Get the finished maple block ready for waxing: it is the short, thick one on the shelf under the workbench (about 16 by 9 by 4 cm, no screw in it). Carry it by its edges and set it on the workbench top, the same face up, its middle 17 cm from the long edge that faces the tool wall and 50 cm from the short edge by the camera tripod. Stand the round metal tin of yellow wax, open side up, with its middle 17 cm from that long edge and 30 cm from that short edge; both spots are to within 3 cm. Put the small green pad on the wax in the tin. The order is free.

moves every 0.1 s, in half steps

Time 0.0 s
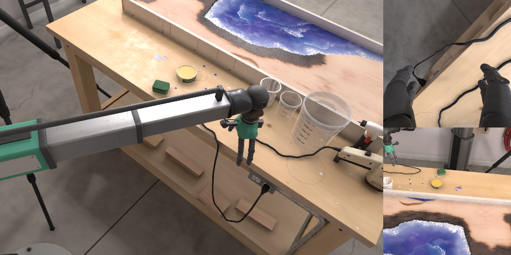C552 R564725406500600500488500599126t518426647i518574647m482574647r482426647e540664398

Rt500501500i500499500m500499500r500501500
R486500515500502500500t500509500i500491500m500491500r500509500
R464500536500506500500t500512500i500488500m500488500r500512500
R444500556500508500500t500511500i500489500m500489500r500511500
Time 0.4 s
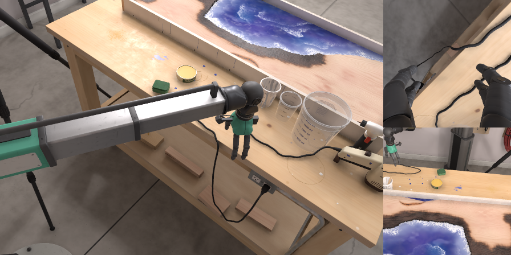C552 R558725411500600500491500600112t518436647i518564647m482564647r482436647e537664401

R432500571500510500500t500508499i500490499m500490499r500510499
R429500577500512500500t500506500i500489500m500489500r500511500
R427500577500512500500t500505500i500489500m500489500r500511500
R427500577500512500500t500506500i500488500m500488500r500512500
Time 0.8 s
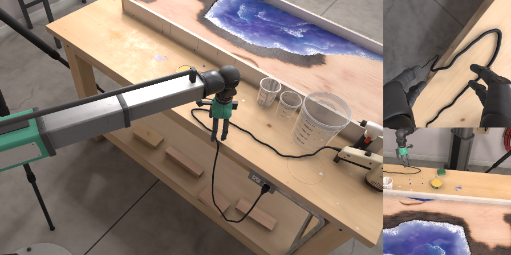C552 R542725428500600500500500600092t518444647i518552647m482551647r482448647e522664415

R425500577500512500500t500507500i500496500m500496500r500504500
R427500577502512500500t500508500i500496500m500496500r500504500
R428500575502510500500t500508500i500497500m500497500r500503500
R428500575500510502500t500501501i500492500m500492500r500508500
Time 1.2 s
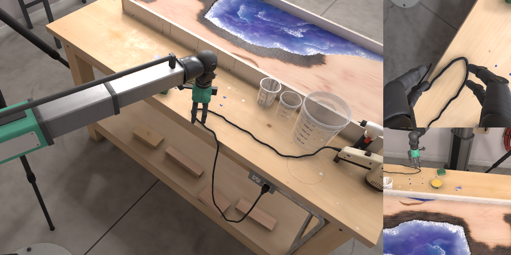C552 R526725445501600500509500600077t518453647i518546647m482546647r482454647e506664429

R427500577500512502500t500511500i500476497m500476497r500524497
R427500577502512500500t500499500i500499500m500499500r500501500
R425500577502512500500t500513498i500488498m500488498r500512498
R425500577500512500500t500498500i500512501m500512501r500488501
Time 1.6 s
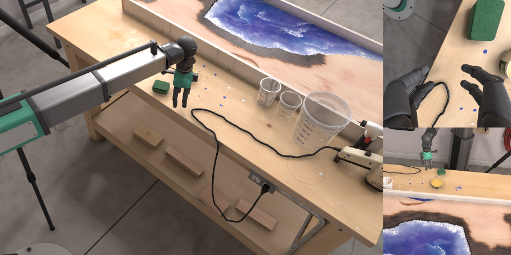C552 R509725462500600500518500598058t518460646i518534646m482534646r482466646e491664444

R427500577500510500500
R432500573500510500500t500494500
R436500568502510502500
R448500555502508502500
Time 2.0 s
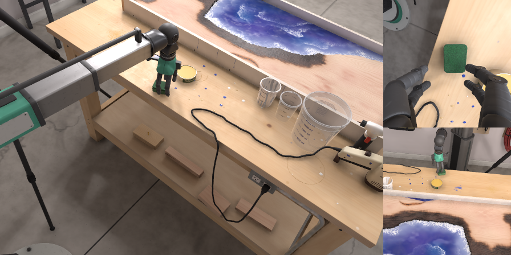C552 R494725478500600500526500597072t518455646i518544647m482544647r482456647e478664458

R462500540
R475500526500500500500
R489500513
R496500504
